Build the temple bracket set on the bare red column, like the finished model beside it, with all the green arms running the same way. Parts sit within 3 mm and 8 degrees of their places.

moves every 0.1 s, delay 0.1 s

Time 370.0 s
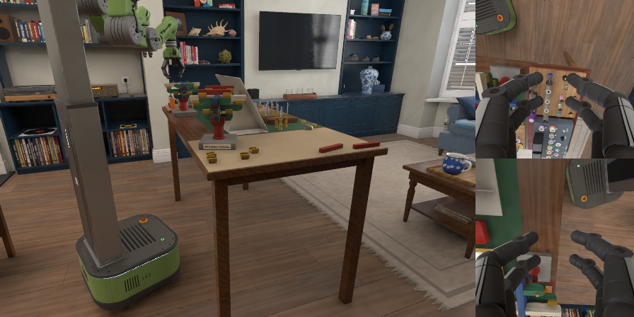C519 R412518653501600500409501459041t518472646i518529646m482528647r482472647e401476579 L348488760501600500458501591031t518523646i518477646m482477647r482523647e340449687

hold
hold
hold
hold
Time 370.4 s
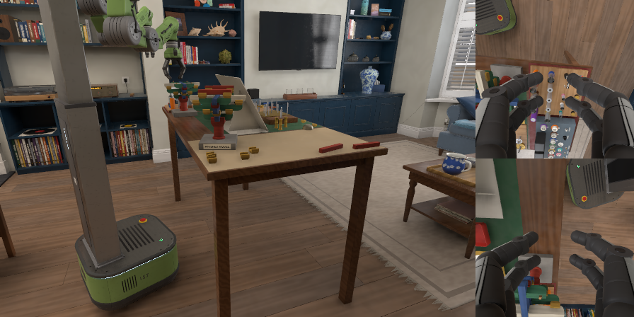C519 R414518653500600500409500459041t518472646i518529646m482528647r482472647e401476579 L350488760500600500459500591031t518523646i518477646m482477647r482523647e340449687

hold
hold
hold
hold
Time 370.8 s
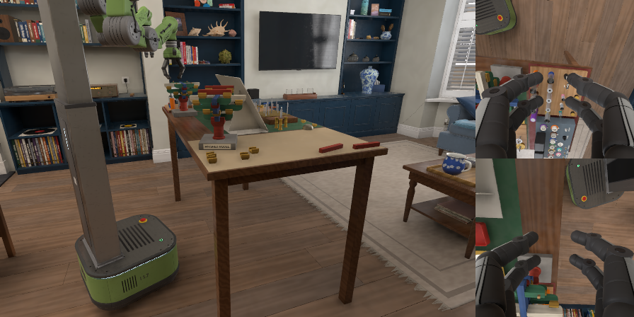C519 R412518653500600500409501459041t518472646i518529646m482528647r482472647e401476579 L348488760501600500458501591031t518523646i518477646m482477647r482523647e340449687

R513497496500503500500
R526494493500506500500 L500499498
R539491490500509500500
R549488489500511500500
